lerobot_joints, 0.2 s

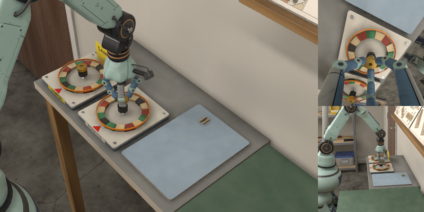R joints -13 23 112 -2 38 -162, 428 100 84, 0 0 -100, -100 7 0, 25, tips 0 -22 146, 18 10 145, -17 10 145. Torso joints 289. Base. Camera -82 -757 1002, 43 58 -69, 80 -60 -1
{"j1.pos": -12.8, "j2.pos": 22.6, "j3.pos": 112.4, "j4.pos": -2.3, "j5.pos": 38.2, "j6.pos": -161.7, "grip.pos": 17, "thumb_x.pos": 0.0, "thumb_y.pos": -21.7, "thumb_z.pos": 145.6, "index_x.pos": 17.6, "index_y.pos": 9.7, "index_z.pos": 145.2, "middle_x.pos": -17.0, "middle_y.pos": 9.7, "middle_z.pos": 145.5, "t1.pos": 289.3, "forward.pos": 0.0, "left.pos": 0.0, "turn_left.pos": 0.0}

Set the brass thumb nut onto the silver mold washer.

{"j1.pos": -12.9, "j2.pos": 22.7, "j3.pos": 112.5, "j4.pos": -2.3, "j5.pos": 38.0, "j6.pos": -161.5, "grip.pos": 7, "thumb_x.pos": 0.0, "thumb_y.pos": -12.7, "thumb_z.pos": 141.7, "index_x.pos": 8.0, "index_y.pos": 3.1, "index_z.pos": 140.2, "middle_x.pos": -6.9, "middle_y.pos": 2.8, "middle_z.pos": 140.4, "t1.pos": 289.3, "forward.pos": 0.0, "left.pos": 0.0, "turn_left.pos": 0.0}
